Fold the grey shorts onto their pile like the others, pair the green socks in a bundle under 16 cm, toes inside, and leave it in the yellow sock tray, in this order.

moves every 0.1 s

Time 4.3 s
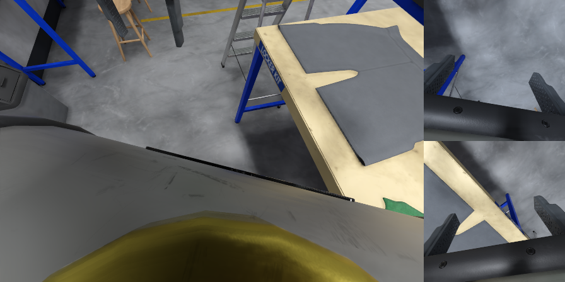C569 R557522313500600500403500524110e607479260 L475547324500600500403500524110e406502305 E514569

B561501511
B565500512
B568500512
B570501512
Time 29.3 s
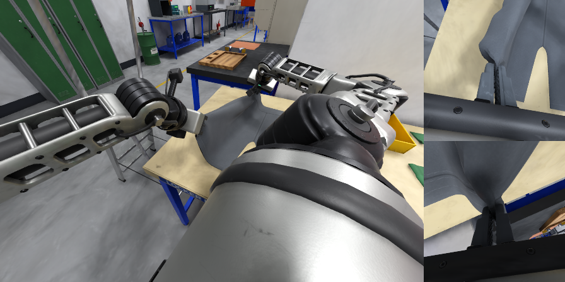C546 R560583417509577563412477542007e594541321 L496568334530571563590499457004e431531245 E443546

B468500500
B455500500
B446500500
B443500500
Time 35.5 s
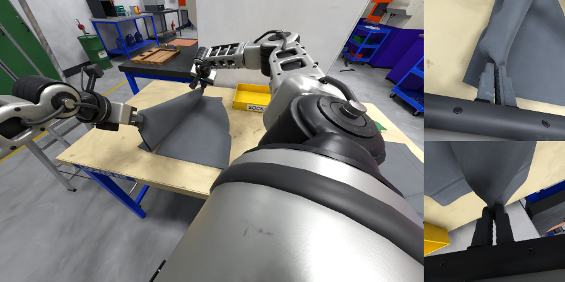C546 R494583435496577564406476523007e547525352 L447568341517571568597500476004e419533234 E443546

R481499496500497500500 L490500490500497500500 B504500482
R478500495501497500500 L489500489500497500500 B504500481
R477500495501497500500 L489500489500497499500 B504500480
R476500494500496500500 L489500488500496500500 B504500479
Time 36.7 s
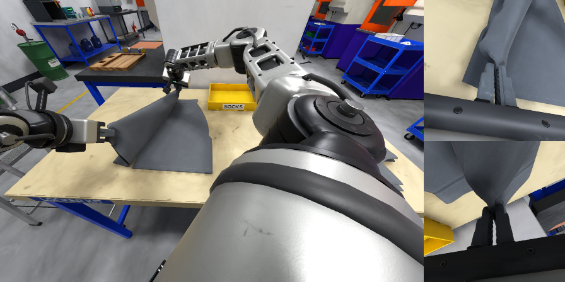C546 R461583425485577562403476506007e528524353 L432568324504571570600500494004e407532217 E443546

R471500488500495500500 L488500483500495500500 B505500475
R470500487500495500500 L487500482500495500500 B505500476
R469500486501495500500 L487500481499496500500 B505500476
R470500486501495500500 L488500482499496500500 B505500476
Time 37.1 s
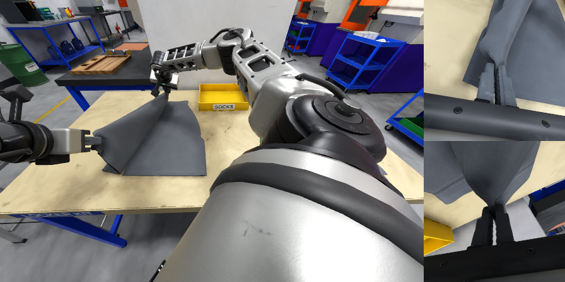C546 R448583419480577561403476498007e520524352 L426568316499571570600500501004e404532209 E443546

R472500486500495500500 L489499482500495500500e494496482 B505500476
R472500486500495500500 L489500482500495500500 B505500476
R473500486500496500500 L490500482500495500500 B505500477
R473500485500496500500 L490500482500495500500 B504500478
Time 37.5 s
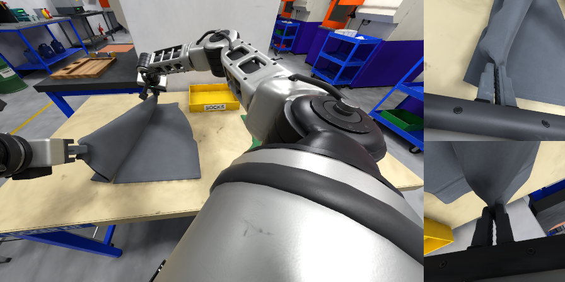C546 R436583413476577559403477492007e512525350 L422568309494571570600500509004e402531202 E443546

R473500484500495500500 L491500482500496500500 B504500478
R475499485500495500500 L491499483500496500500 B504500479
R476500485501496500500 L491500484500496499500 B504500480
R476500485501496500500 L492500484500496500500 B504500481
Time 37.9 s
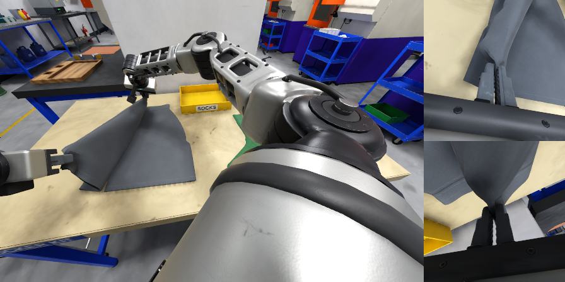C546 R426583407473577557404477486007e505525347 L418568302490571569599500515004e400532196 E443546

R478500485500496500500 L493500484500496500500 B504500482
R479500486500496500500 L493499485500496500500 B504500483
R480500486500496500500 L494500485500496500500 B503500484
R481499487500497501500 L494500486500497500500e499497486 B503500485
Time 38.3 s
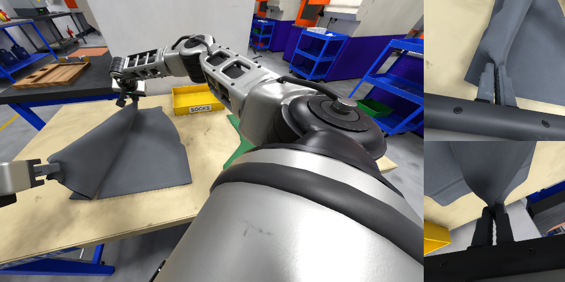C546 R415583400469577556405477479007e498526344 L415568295485571569598500521004e400532188 E443546

R483499488500497501500 L495500487500497500500 B502500486
R484500488500497500500 L495499488500497500500 B502500487
R486500489501497500500 L495500489500497500500 B502500489
R487500490501497500500 L496500490500498500500 B502500491
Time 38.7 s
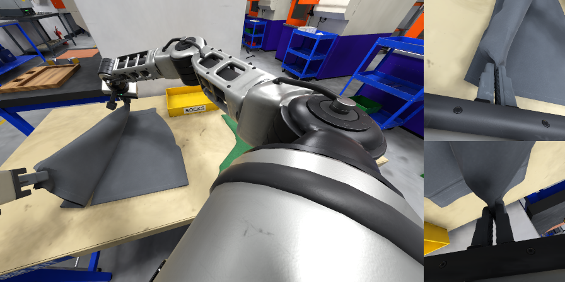C546 R408583395466577554406476475007e494527341 L412568289482571568597500526004e400531184 E443546

R488501491500498500500 L496500491500498500500 B502500492
R489500492500498500500 L497499492500498500500 B502500493
R491500493 L497500493500498500500 B501500495
R493500495500499500500 L498500494 B501500497
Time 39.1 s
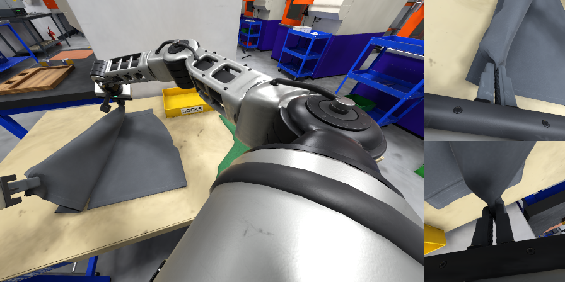C546 R404583391465577553407477472007e490527339 L411568286480571567596500529004e400531180 E443546

R494499496500499500500 L499499495500499500500 B500500498
R495499497 L499499497
R497500498 L499500498
R497500498 L499500498
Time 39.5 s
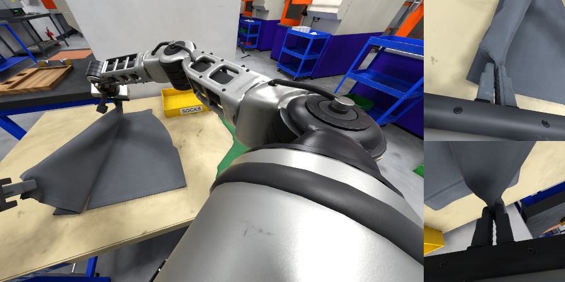C546 R402583389464577553407477471007e489528338 L410568284480571567595500530004e400531179 E443546

R497500498500499500500 L499500498500499500500
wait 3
R500500500
hold
E504499
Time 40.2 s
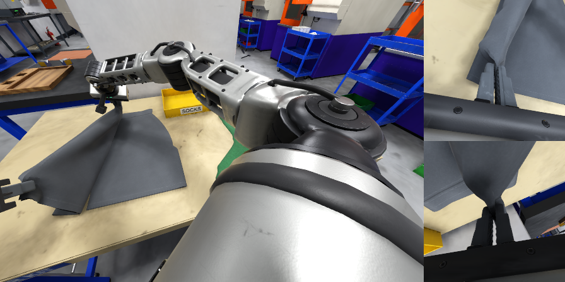C546 R401583389464577552407477470007e488528337 L410568284479572567595500531004e400531179 E443546

E523497
E554493
E585489
E603486
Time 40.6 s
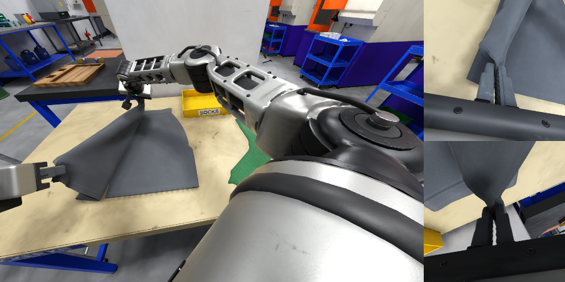C544 R431583405474577558404477487007e508528339 L422569300491572569599500513004e392532198 E453544

E602486
E580489
hold
hold
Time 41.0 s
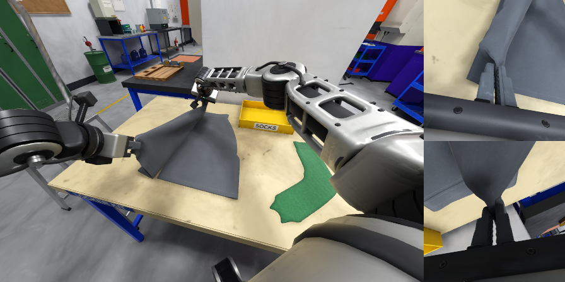C541 R500584420497577564406477523007e547529330 L453570326517572568597500476004e389533241 E475542

hold
hold
hold
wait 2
L503500499500500501500
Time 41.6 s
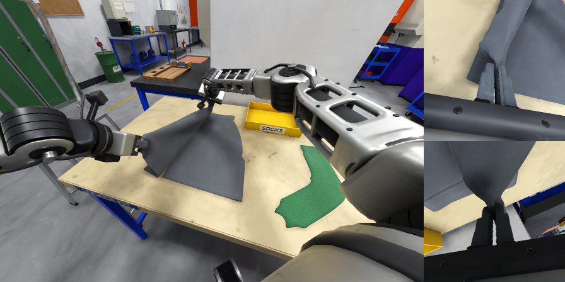C541 R505584420498577564406477526007e550529329 L455570327519572567596500474004e389533244 E476541

R500500501500500501500 L507500499499500501500
L512500498498500502500
R501500502500500501500 L516500498498500503500
R502501502501500502500 L519501497497499504500
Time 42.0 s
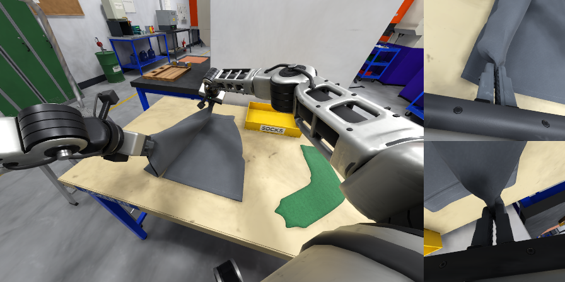C541 R505584420497577564407475526006e550530329 L461570326516574565596503474004e392532249 E476541

R502501502501500502500 L520502497496499504500
R502501502500500502500 L521502497496500505500
R502501502500500502500 L521502496497500505500
R502502501501500502500 L521502496497500504500
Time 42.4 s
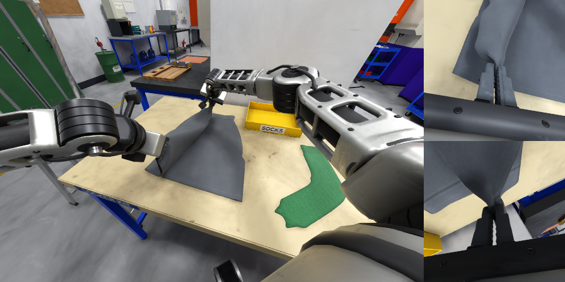C541 R506585421495576564407472526006e551530329 L470571325510578561596508474004e399530258 E476541

R502502501501500502500 L520502496497500504500
R502502502500500502500 L520503496496499504500
R503501502500500502500 L520503497496499504500
R503501501501500502500 L520503497497500505500
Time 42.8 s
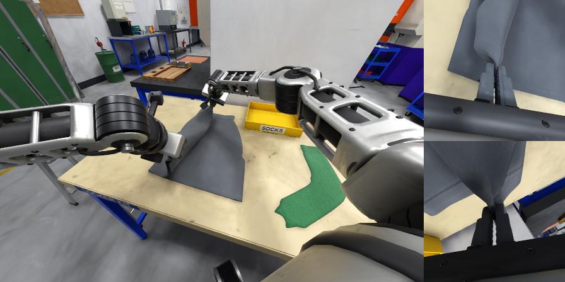C541 R507586421492576565408469525006e553531329 L479572323505582557596512475004e407528266 E476541

R503502501501500502500 L519503496497500505500e523492516
R503502502501500502500 L519503495496500504500
R502502501500500503500 L518503496497500504500
R503502501500500503500 L518504496498500504500
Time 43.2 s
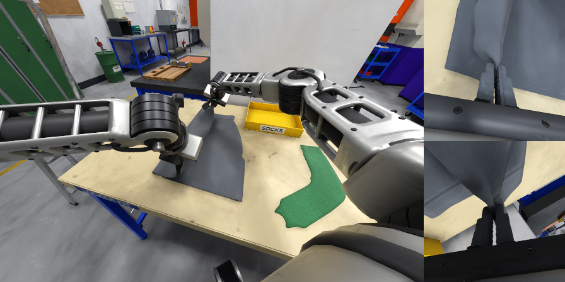C541 R508587422489575565410466525006e555531329 L487574321499585553595518474004e417526273 E476541

R504502501500500503500 L518506496498499504500
R504503501500499503500 L519508496498499503500
R503503501500499503500 L519509496499500503500
R504504501500500503500 L518511496499500503500
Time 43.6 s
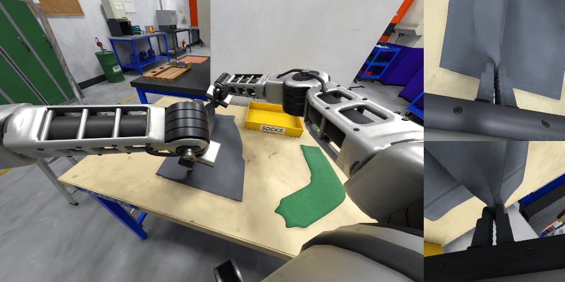C541 R509588422486575565411462524006e558532329 L495577320494586551594522474004e426526277 E476541

R505504501501500503500 L517512496499500503500
R505505500501500503500 L517514496499499503500
R504505500500500504500 L516514495499499503500
R505505501500500504500 L515515495498500503500
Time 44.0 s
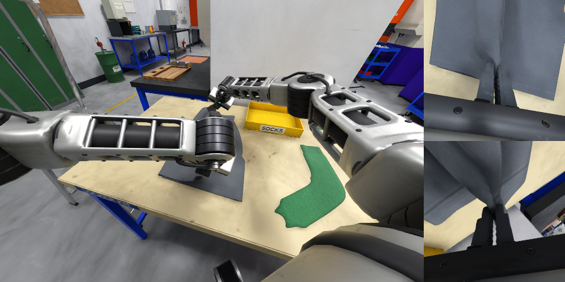C541 R511590423482574565413457524006e561534329 L502583318490587549593525475004e436528281 E476541

R505505501500499503500 L515515496498500503500
R505506500500499503500 L515515496499500503500
R506507500500500504500 L514515497499499503500
R505507500500500505500 L512516497498499503500
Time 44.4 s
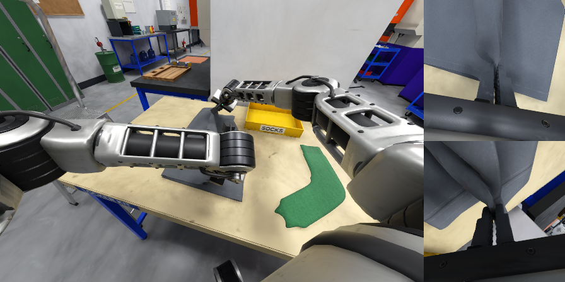C541 R514593423477572565415452523007e564535328 L508590317485587547592529475004e444532282 E476541

R505508500500499504500 L511516496498500503500
R505508501500499504500 L510515497499500503500
R504507500500499503500 L509514497499499502500
R503506500500500502500 L506511498499499501500
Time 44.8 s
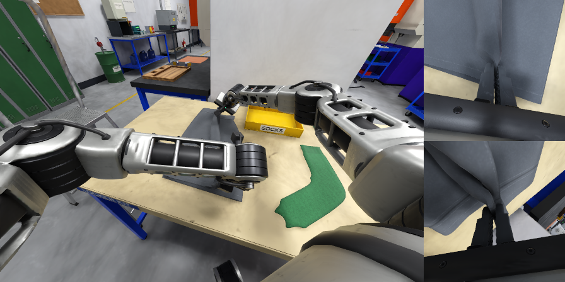C541 R516596423473571564417448522007e567538328 L512597315481588545592532475004e451535283 E476541

R502504500500500502500 L504507498499500501500
R501502501 L502504499
hold
hold
hold
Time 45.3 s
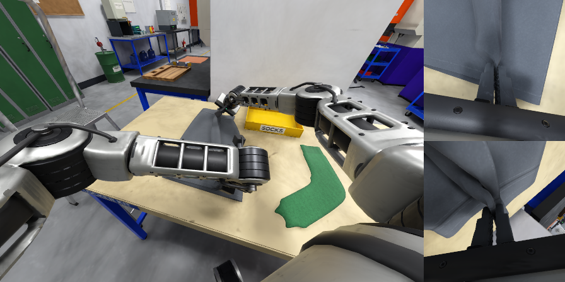C541 R516597423472571564418447522007e567539328 L513598315481588544591532475004e453536283 E476541

hold
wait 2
R499501497500500499500 L499501495
R498502493499500499508 L498503491499500499510
R499501494499500498500 L498503492499500498500
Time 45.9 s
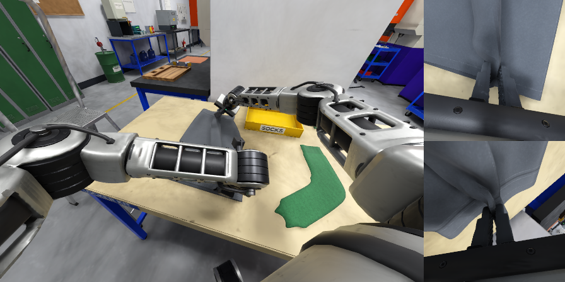C541 R516598421472572564418448523015e568538328 L512599313482588544592531475014e452536283 E476541

R499500498499500497529 L499501497499500498523
R498500500499500497500 L500499500500500498500
R500499500499500497514 L500498500500500498514
R501499500499500496500 L500498500499500498500
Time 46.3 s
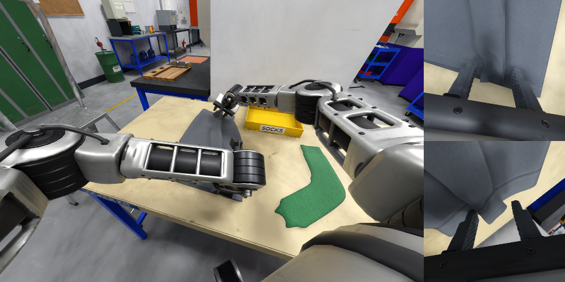C541 R515597421476574563415453523050e567537328 L512599313485589543593528475050e450537283 E476541

R501499500499500496512 L501499500499500498511
R500498500499500497500 L501499500499500497500
R501498499499500497512 L501499500499500497512
R501498499499500496500 L501499500499500498500
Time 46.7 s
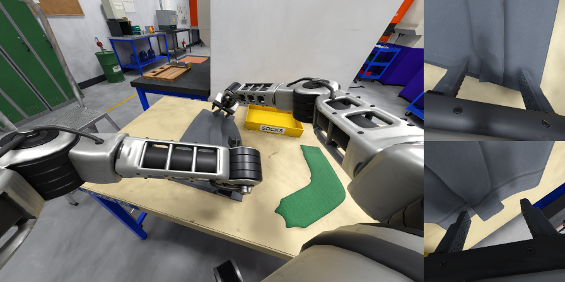C541 R516597421480576562413458524074e565537328 L513598313488590542594524474073e449537283 E476541

R501498500499500496511 L502499499500500498512
R502498500499500496500 L502499499500500498500
R502498499499500497500 L502499499499500498500
L501499500
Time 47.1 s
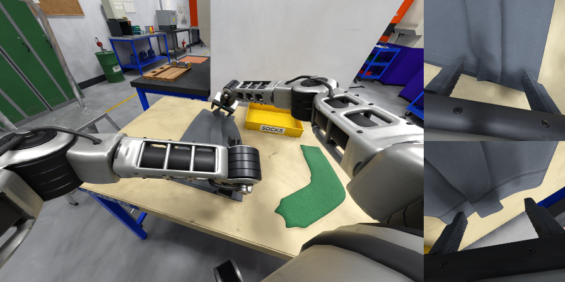C541 R517596420484578561411462524085e564535329 L514598312491591541594521474085e448537283 E476541

L500499500500500499500
L500500500
hold
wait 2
R498497498499500499495 L498497502499500499495
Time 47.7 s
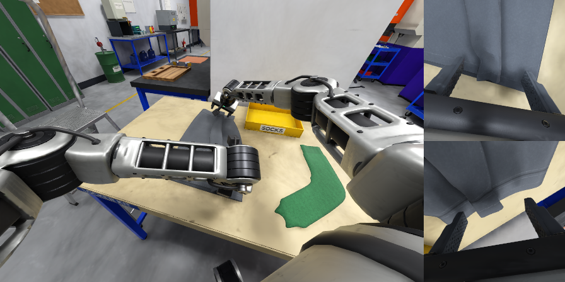C541 R516596420484578561411462524085e564535329 L514598312491591541594521474085e447537283 E476541

R496493495499500497484 L496494505498500498484
R492489492499500496500 L494490508498500496500
R490488490498499495485 L492488511497499495484
R487488487497499493500 L489489513496499494500
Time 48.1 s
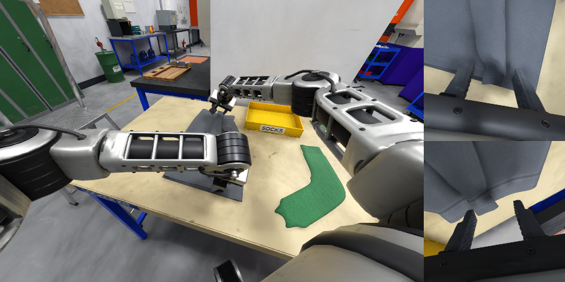C541 R514592417488580559409468525054e563532329 L511594315496592538595515474053e443536282 E476541

R486491485497500492486 L487491515495500493487
R484495483497500493500 L486495517495500493500
R482500482496500494486 L485500519495500493486
R480504480495500494500 L484503520495500492500
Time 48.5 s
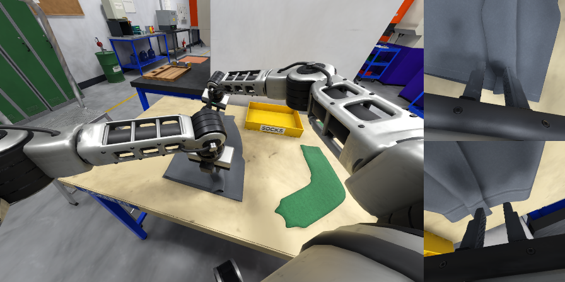C541 R507589410496583555406479526026e558528329 L505592323506595531596503474026e435537280 E476541

R479507479495500493487 L482505522495500492487
R480509479496499493500 L482506521496500492500
R483510482496499494494 L483508518496500492493
R488512487496500495500 L487510513496500493500
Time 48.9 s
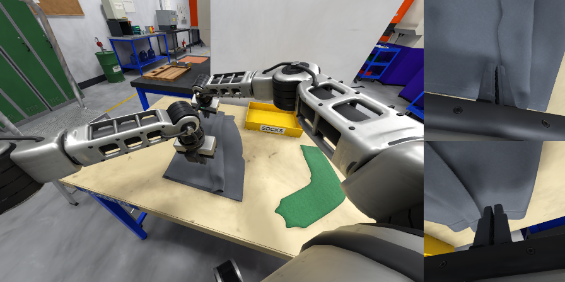C541 R498593401504587550404490526003e550528329 L498594331517595524596489474002e428542278 E476541

R493513492496500496500 L491511509496500494500
R497516496497500497500 L494514505498500496500
R499518499 L496516502
R500516500 L498515500500500500500
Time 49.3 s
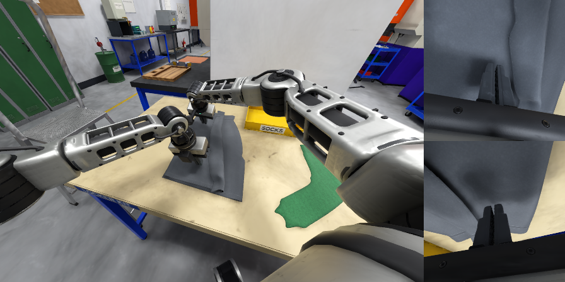C541 R496598399508588546404495526003e545532328 L495599334523595521595482474002e427546276 E476541

R500512500 L499512500
hold
L500502500
R500500501
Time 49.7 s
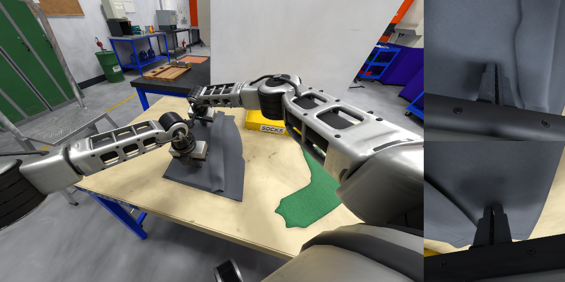C541 R496603399508588546404495526003e544534328 L494603334523595521595483474002e427548276 E476541

hold
R500500500
hold
R501500500
R500501501 L500501500
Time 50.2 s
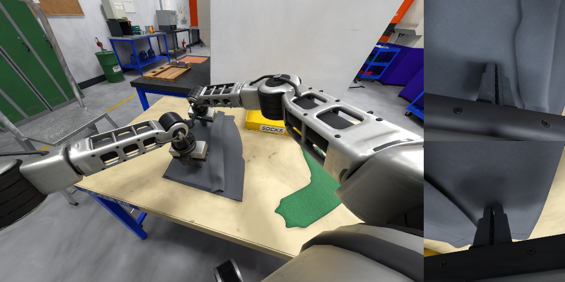C541 R497603399508588546404495526003e544534328 L494603334523595521595483474002e427548276 E476541

R500501501
L500501500
R500501500 L501501500
hold
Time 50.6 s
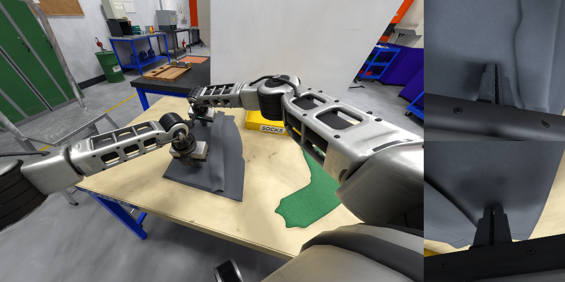C541 R497603400508588546404495526003e544534328 L494604334523595521595483474002e427548276 E476541

R500501500 L500501501
R500501500500500500497 L500501501
hold
R500501501500500500505 L500501500
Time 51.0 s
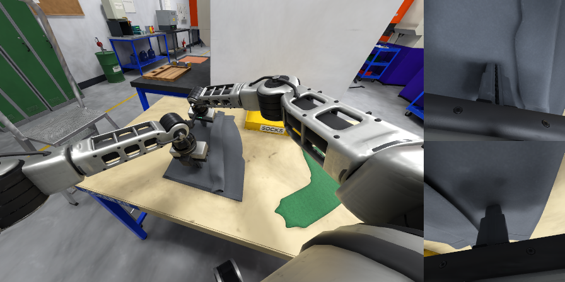C541 R497603400508588546404495526001e544535328 L494604334523595521595483474002e427548276 E476541

L500502500
R500501500500500500497
hold
R501501501500500500505
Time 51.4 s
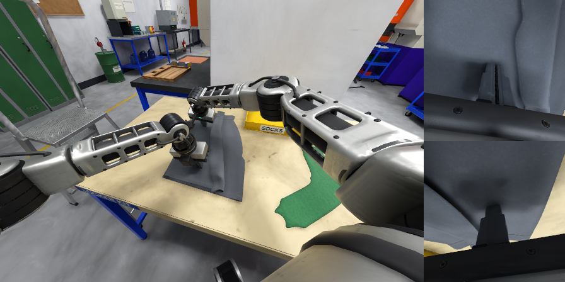C541 R497604400508588546404495526000e544535328 L494604334523595521595483474002e427548276 E476541

hold
hold
R500501500
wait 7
R501498500 L501500500
R502497500 L502498500
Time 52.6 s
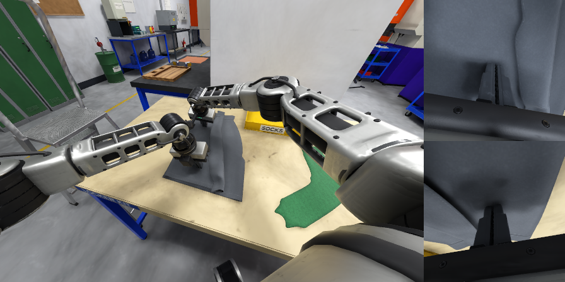C541 R497604400508588546404495526002e544535328 L495604334523595521595483474002e427548276 E476541

R503497499 L505498499
R505499498 L507499499
R508500497 L508500498
R511500497 L510500498
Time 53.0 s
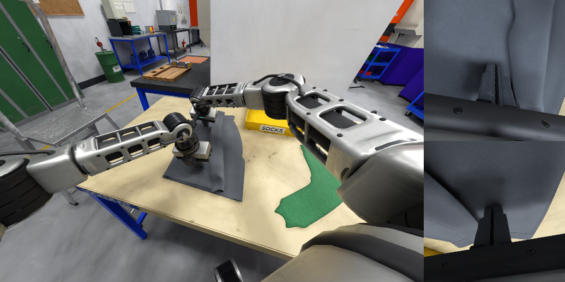C541 R499603399508588546404495526002e547534329 L497604334523595521595483474002e429548276 E476541

R513499497500500499500 L513500498
R513500497 L513500498
R513501497 L512500498
R513500498 L512500498
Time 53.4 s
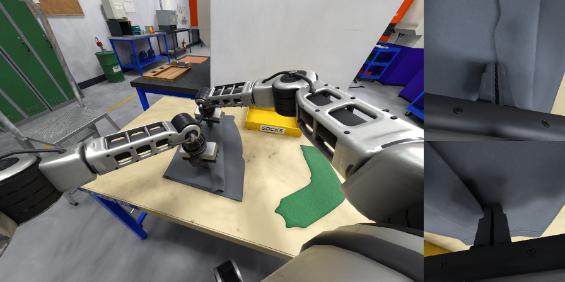C541 R505603398509588546404496526002e553532329 L503604333523595521595483474002e433548278 E476541

R512500498500500499500 L512500498
R511500497 L512500498
R512500497 L511500498
R512500498 L511500498
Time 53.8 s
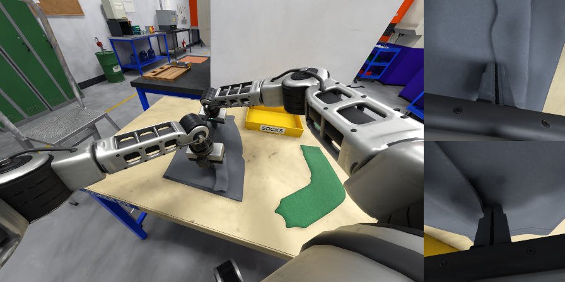C541 R510603397510588546404497526002e558531329 L508604332523595521595483474002e436548279 E476541

R512500498499500499500 L511500498
R511500497 L511501498
R512500497 L511500498
R512500497500500499500 L511500498
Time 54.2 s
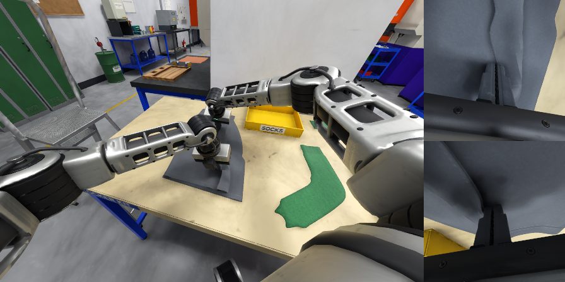C541 R515603395510588546403498526002e563530329 L512604331523595521595483474002e440548280 E476541

R512500498 L511500498
R511500498 L511500498
R511500498 L510500498
R509500498500500499500 L509500498
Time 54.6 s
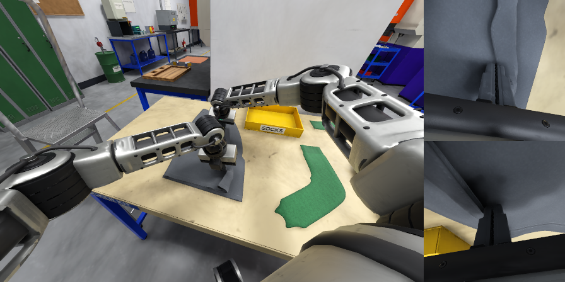C541 R519603395511588546403499526002e568529328 L516604330523595521595483474002e443548280 E476541

R507500499 L506500498
R505500499 L504500499
hold
L501500500
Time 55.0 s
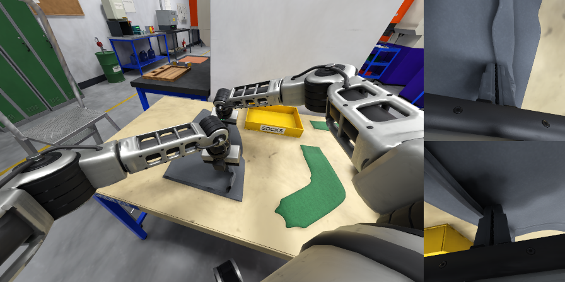C541 R522603394512588546403500526002e569529328 L519604330523595521595483474002e445548281 E476541

hold
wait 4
R502500499 L502500500
R504500499 L504500499
R507500499499500499500 L507500498500500499500
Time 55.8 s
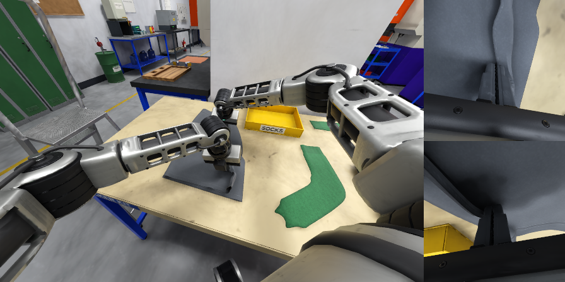C541 R523603394512588546403500526002e570529328 L520604330523595521595483474002e446548281 E476541

R508501498 L508500498
R509501497 L510500498499500498500
R511500496500500499500 L511500497
R512500497 L512500497
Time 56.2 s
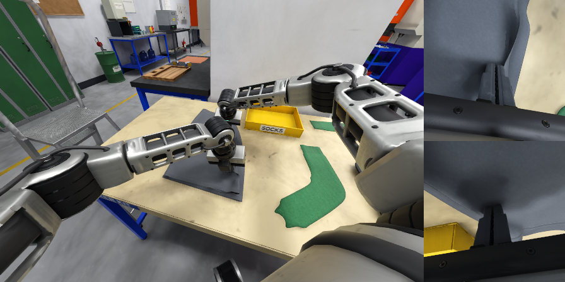C541 R527603393513588545403501526002e573528327 L524603329525595520595480474002e448548281 E476541

R511500497499501499500 L512500497500500499500
R511500497499501499500 L511500497500500498500
R511500496499500499500 L511500497499500498500
R512500496499500498500 L511500498499500498500
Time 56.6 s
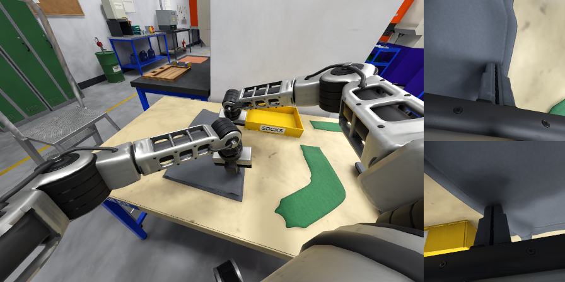C541 R531603391515588544404503527002e577528326 L528603327527594520594478474002e452549281 E476541

R512500497 L511500498
R511500497500500498500 L510500497500500498500
R512500496500500498500 L510499497500500498500
R511500496499500498500 L511499498500500498500
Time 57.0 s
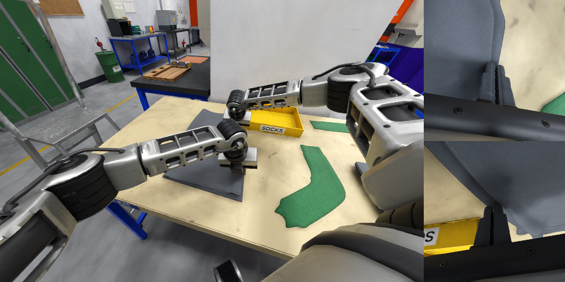C541 R537603390517588544404506527002e581528325 L534603326530594519594476474002e454549281 E476541

R511500496 L511499498499500498500
R510500497500500499500 L509500498
R509500497500500498500 L507500498500500499500
R507499498 L506499499500500499500
